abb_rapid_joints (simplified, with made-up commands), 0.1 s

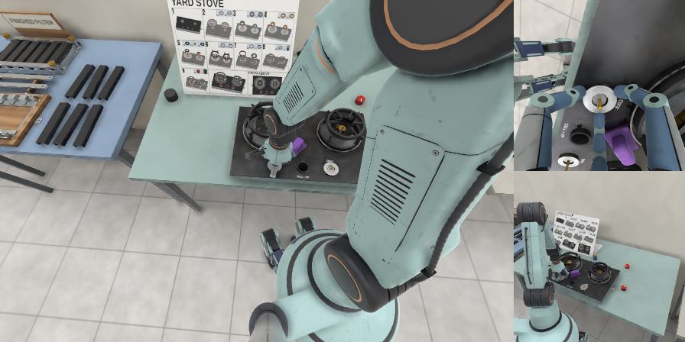R joints -8 12 137 -5 21 41, 298 43 59, 1 -1 -100, 88 -48 1, 48, tips 0 -31 146, 28 17 146, -27 16 146. Torso joints 220. Base. Head -17 66. Camera 32 192 664, 39 -12 -91, -30 -96 0
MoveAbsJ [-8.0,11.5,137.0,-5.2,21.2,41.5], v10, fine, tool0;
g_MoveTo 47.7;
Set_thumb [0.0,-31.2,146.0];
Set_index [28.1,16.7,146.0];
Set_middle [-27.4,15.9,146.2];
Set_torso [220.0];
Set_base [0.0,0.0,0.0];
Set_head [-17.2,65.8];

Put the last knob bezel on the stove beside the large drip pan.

MoveAbsJ [-8.1,11.4,137.2,-5.7,21.0,41.9], v20, fine, tool0;
g_MoveTo 32.9;
Set_thumb [0.0,-29.9,145.7];
Set_index [26.2,15.4,145.5];
Set_middle [-25.2,15.0,145.7];
Set_base [0.2,-0.1,0.0];
Set_head [-17.3,65.7];
